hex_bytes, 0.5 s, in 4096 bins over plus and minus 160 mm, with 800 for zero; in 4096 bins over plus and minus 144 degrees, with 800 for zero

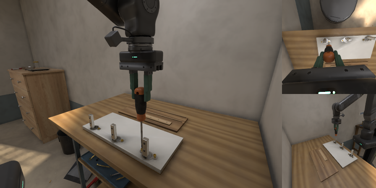R -1 109 353, 0 100 0, -82 0 57, 31. Base. Camera 1120, 0 28 96, 100 1 0

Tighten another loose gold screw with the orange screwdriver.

7F87EF7F48007FF4CCCB7800800800
